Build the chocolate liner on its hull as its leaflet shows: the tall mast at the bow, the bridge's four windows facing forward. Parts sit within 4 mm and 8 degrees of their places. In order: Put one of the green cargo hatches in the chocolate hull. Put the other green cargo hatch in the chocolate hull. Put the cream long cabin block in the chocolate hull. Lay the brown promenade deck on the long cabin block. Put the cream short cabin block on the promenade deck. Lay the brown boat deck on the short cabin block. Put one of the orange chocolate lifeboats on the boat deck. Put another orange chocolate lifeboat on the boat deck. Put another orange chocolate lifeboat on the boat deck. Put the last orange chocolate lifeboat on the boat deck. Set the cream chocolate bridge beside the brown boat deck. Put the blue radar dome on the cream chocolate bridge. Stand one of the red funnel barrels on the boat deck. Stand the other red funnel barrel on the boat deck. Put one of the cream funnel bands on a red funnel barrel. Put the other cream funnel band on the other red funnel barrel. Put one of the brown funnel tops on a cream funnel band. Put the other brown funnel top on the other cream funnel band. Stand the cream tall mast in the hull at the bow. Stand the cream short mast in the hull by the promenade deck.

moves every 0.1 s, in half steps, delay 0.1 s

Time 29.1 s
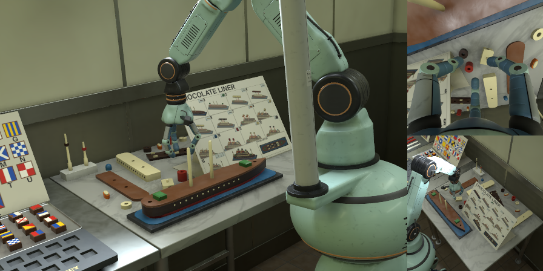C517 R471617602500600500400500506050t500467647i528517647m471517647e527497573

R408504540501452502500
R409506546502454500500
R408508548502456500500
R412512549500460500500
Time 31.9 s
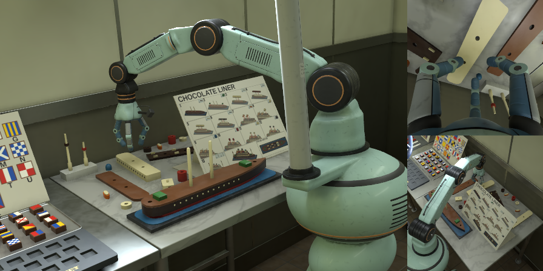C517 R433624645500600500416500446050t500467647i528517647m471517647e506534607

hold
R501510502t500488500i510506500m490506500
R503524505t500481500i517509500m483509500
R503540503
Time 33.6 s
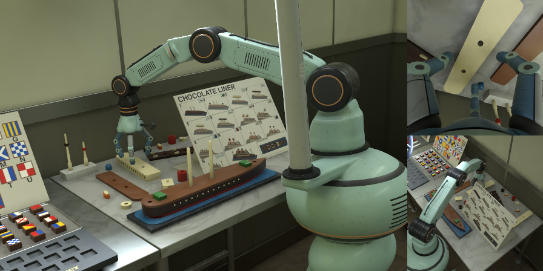C517 R433635646500600500416500446088t500448647i545526647m455526647e504539608

hold
hold
R499506496500502500500
R499514494
R501522496
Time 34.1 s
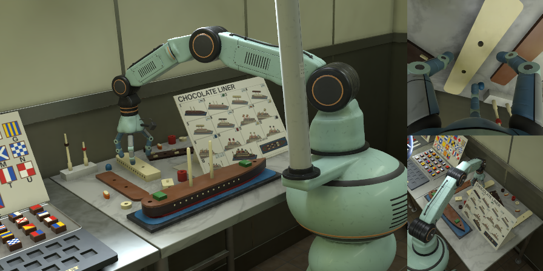C517 R433636646500600500416500446088t500448647i545526647m455526647e504539608

R500528500
R500528502
R500522500
R500514500
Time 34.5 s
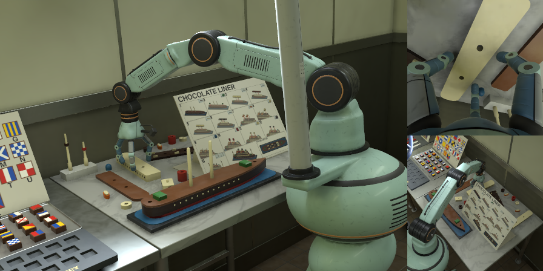C517 R433642646500600500416500446088t500448647i545526647m455526647e503543608

R500508500
hold
hold
hold
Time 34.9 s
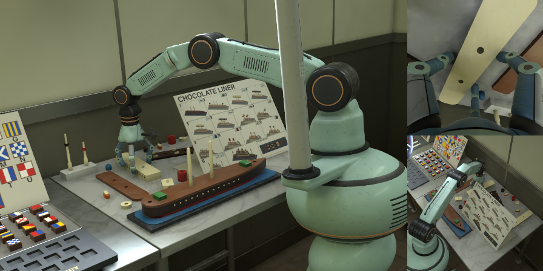C517 R434644645500600500416500446088t500448647i545526647m455526647e503543608

Rt500515500i490494500m511494500
hold
Rt500515500i490494500
Rt500516498i492495499m509494499
Rt500517498i490492499m510491498
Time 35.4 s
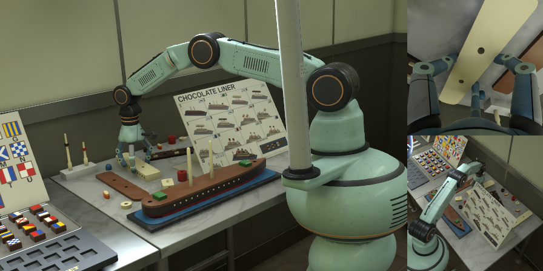C517 R434643646500600500416500446072t500456648i538523647m462524647e503543608

Ri490490498m510489498
Ri492487498m508487498
Rt500515497i493485497m507485497
hold
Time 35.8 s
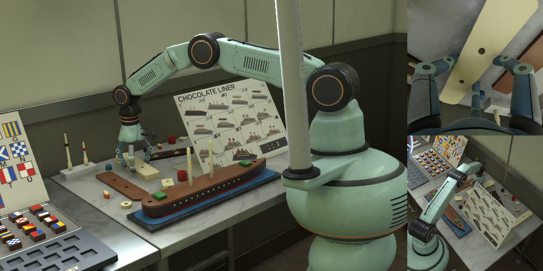C517 R433643645500600501416500446069t500457648i535523647m465523647e503543608

hold
hold
R500486500
R500468498500504500500
R504440493500512502500
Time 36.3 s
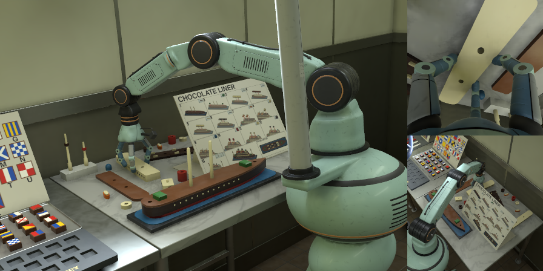C517 R434643645500600500416500446069t500456648i535522647m465522647e503543608

R506416483500518500500
R507404463500526500500
R506408442500534500500
R501420424500538500500
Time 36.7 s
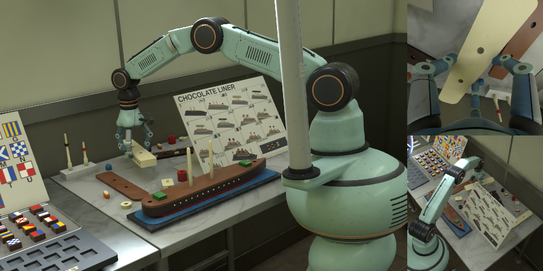C517 R434627641499600500409500458069t500455648i535521647m465521647e507530605

R495434415500542498500
R493444406499544498500
R494452402498544500500
R501456402500546500500
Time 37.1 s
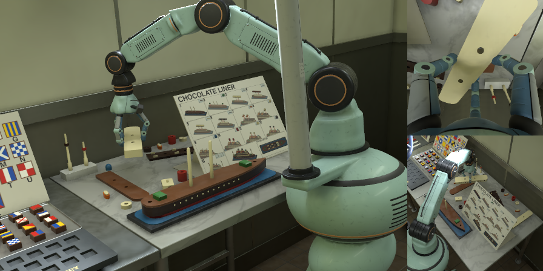C517 R434612623500600501401500489068t500455648i535521647m465521647e510516595

R510460404499548498500
R530464408499548498500
R550468419498546500500
R574472439498546500500
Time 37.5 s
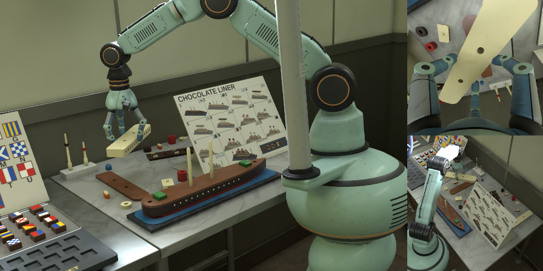C517 R436604602500600501403500524068t500455648i535521647m465521647e515505585

R592478460499544498500
R603482475499542498500
R606484486500540498500
R605488492500536498500
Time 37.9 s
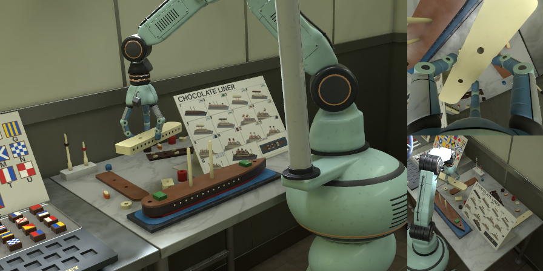C517 R458599591499600500419500559068t500455648i535521647m465521647e534488579

R600490493499532498500
R586494492499524498500
R566496489499516498500
R546496488499510498500
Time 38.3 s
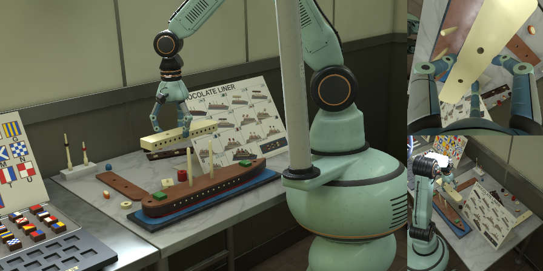C517 R476597589499600500433500574068t500455648i535521647m464521647e545481578

R525496489500506498500
R510498494
R502498499
R500498500499500498500
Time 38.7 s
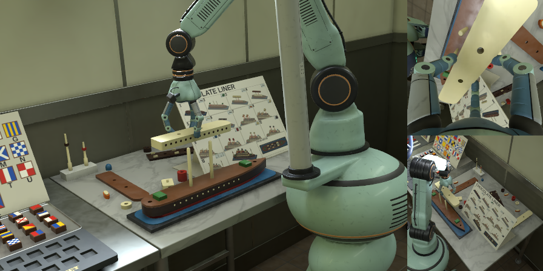C517 R483597587500600500437500578068t500455648i535521647m464521647e550479577

hold
hold
hold
R505498495
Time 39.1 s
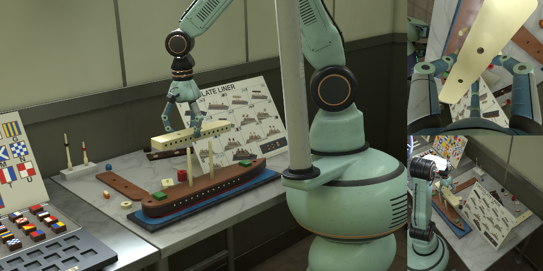C517 R483597587500600499437501578068t500455648i535521647m464521647e550479577

R511498488500500498500
R515498479
R518498476499498498500
R520498476
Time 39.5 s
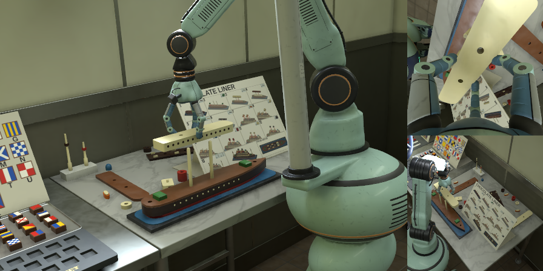C517 R485597585501600500437501578068t500455648i535521647m464521647e551479576

R518500477499498498500
R514500485
R508500492499500498500
R503502497
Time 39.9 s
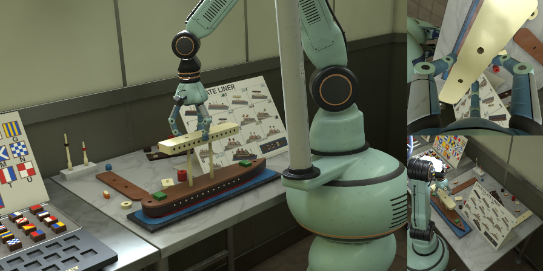C517 R489598580502600499436502577068t500455648i535521647m464521647e554478575

R500506498
R500506500
R500506500
R500506500
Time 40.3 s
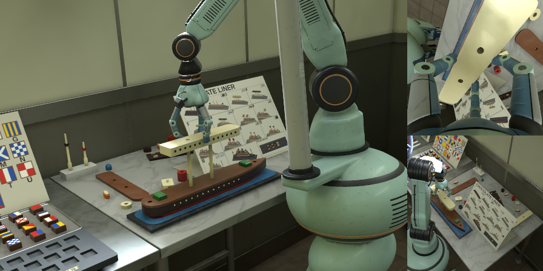C517 R489599579503600498436503577068t500455648i535521647m464521647e553478575

R500504500
R502502500
hold
hold
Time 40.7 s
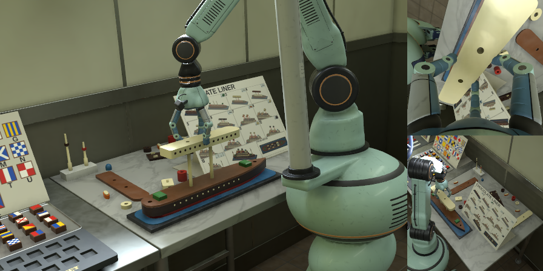C517 R489601579503600498436503577068t500455648i535521647m464521647e552478575

hold
R500504500
R500514500
R500526500
R500534500
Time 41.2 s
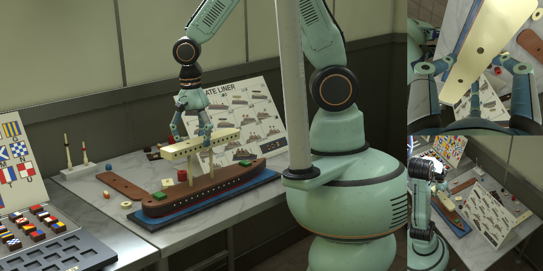C517 R489602580503600498436503577068t500455648i535521647m464521647e550479575

R500546500
R500554500
R500558500
R500554500
